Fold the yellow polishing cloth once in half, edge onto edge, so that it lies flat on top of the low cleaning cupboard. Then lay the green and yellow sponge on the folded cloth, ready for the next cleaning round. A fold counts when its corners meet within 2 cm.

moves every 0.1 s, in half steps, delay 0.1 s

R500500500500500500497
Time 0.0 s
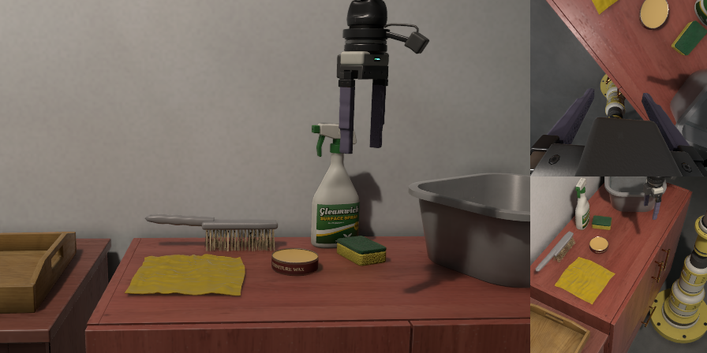C511 R540538482500600500563500578080e597464438

R492506501500498500500
R477518502500494500491
R458532507500488500500
R439544510502484500493
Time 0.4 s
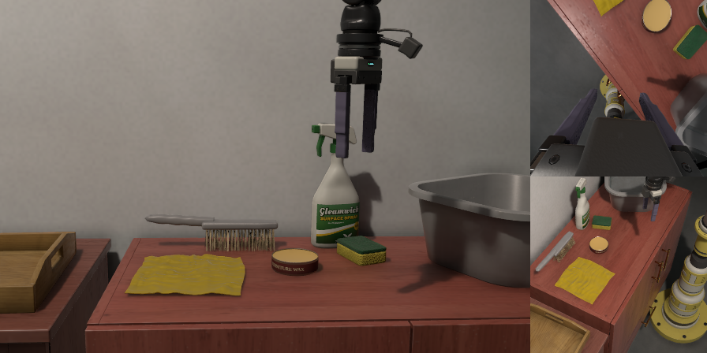C511 R536540482500600500560500580070e595465439

R429554510502480500500
R423558509502478500493
R421560511502478502500
R421560513502478502493
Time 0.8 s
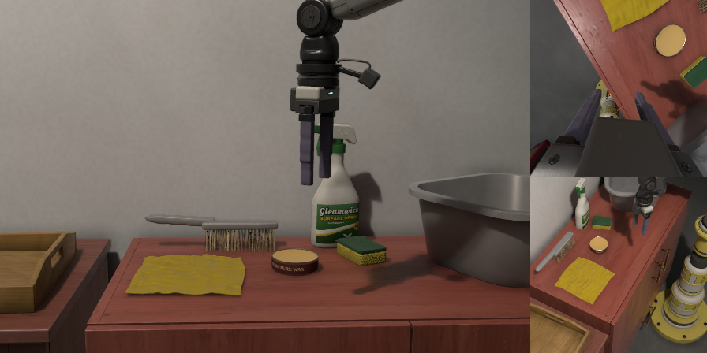C511 R520552484500600501547499588056e582471445

R421560511504478503500
R421560511504478501493
R421558513502478500500
R421558513502480502493
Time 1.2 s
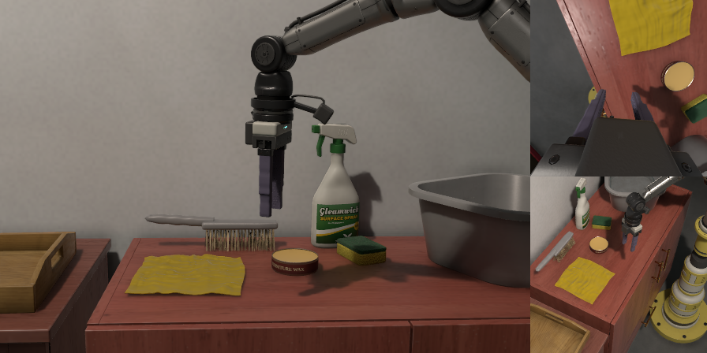C511 R503566487500600503531497595042e566481451

R421558511502480502500
R421560511502478502493
R421560511502478502500
R419560510502478502494
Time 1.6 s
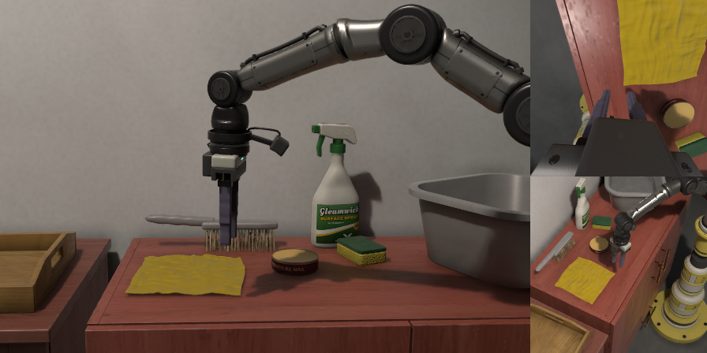C511 R485579490498600504516497599028e551495455

R425558509502478500500
R433556511504480501500
R452550508502488502500
R477542502
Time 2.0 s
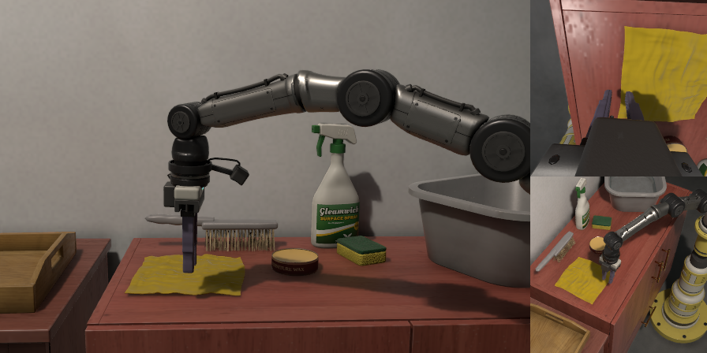C511 R470592492497600505500495600022e538516458

R494526501
hold
hold
R500500500502498500496
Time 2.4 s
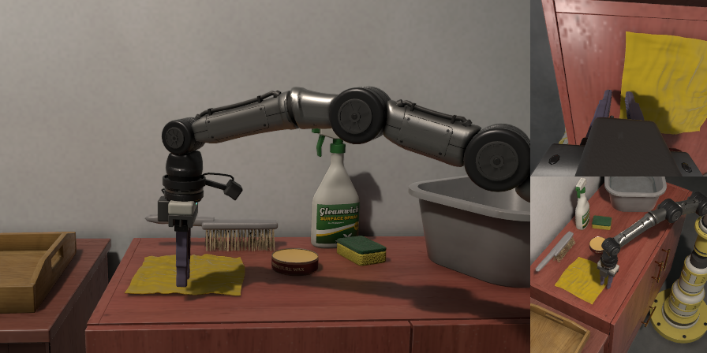C511 R468596492497600505500495600022e536522459

R500502502
R499506504500500500500
R499510506
R499510506
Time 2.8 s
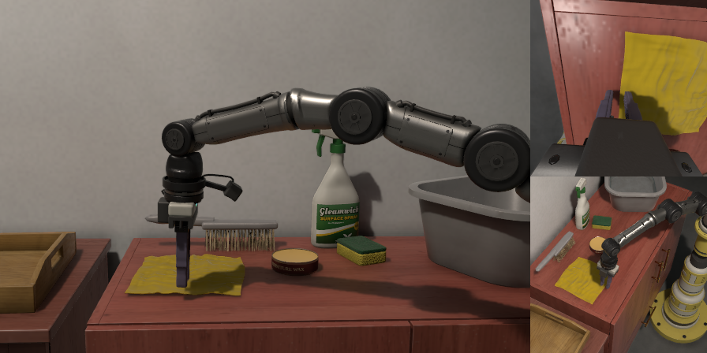C511 R468597492497600505499495600018e536522459

R499508508
R497510508
R497510506
R499508506
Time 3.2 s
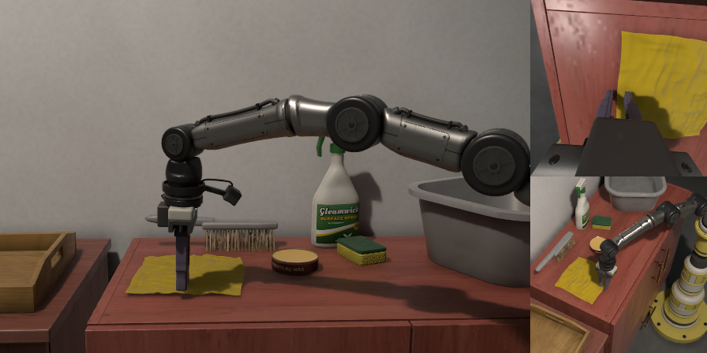C511 R468599494497600505499495600018e535525460

R499508506
R499510504
R500510502
R500510502
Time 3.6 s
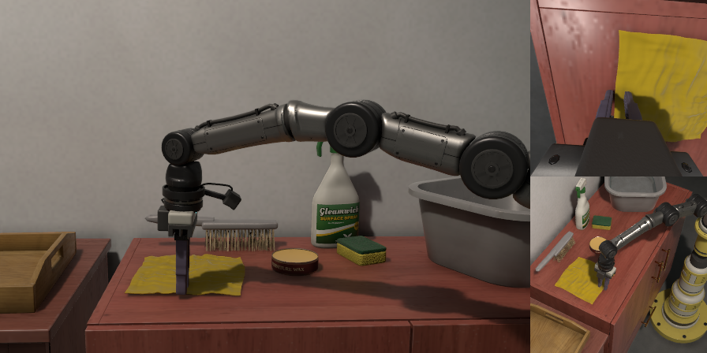C511 R467601495497600505499495600018e535527461

R500512500
R500512500
R500512500
R500514500
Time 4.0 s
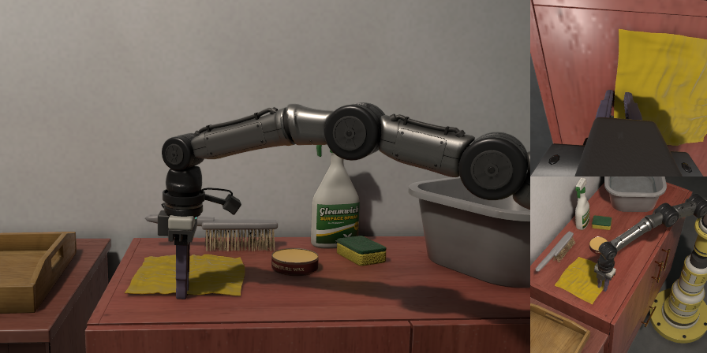C511 R467603495497600505499495600019e535528461

R500500500
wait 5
R500502500
R500504500500500500496
R501504508
